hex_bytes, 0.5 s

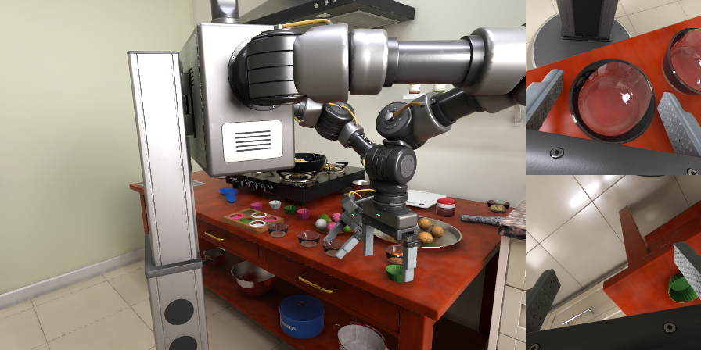R 244 335 635, 0 100 0, -33 0 94, 110. L 192 423 903, -70 71 -10, -14 -1 99, 92. Base. Camera 451, -1 21 98, 100 4 0

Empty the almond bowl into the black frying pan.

80080080080080080000082B8036C48078078072A9800800800
